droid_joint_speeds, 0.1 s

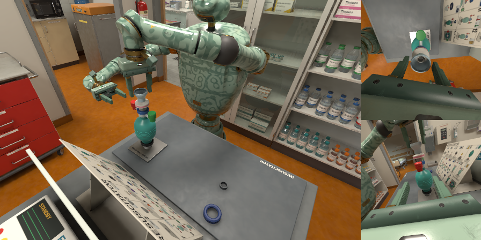R joints 69 49 -66 75 -40 79 -117, 556 -168 209, 1 100 0, 100 -1 0, 60. L joints 120 2 -91 55 152 -126 -10, 560 9 309, 0 -1 -100, 95 -32 0, 59. Torso joints 287. Base. Camera 925 489 625, -62 -49 -61, -63 77 2

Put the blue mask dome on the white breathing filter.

[0.00, 0.00, 0.00, 0.00, 0.00, 0.00, 0.00, 0.45, 0.00, 0.00, 0.00, 0.00, 0.00, 0.00, 0.00, 0.41, 0.000, 0.000, 0.000, 0.00]
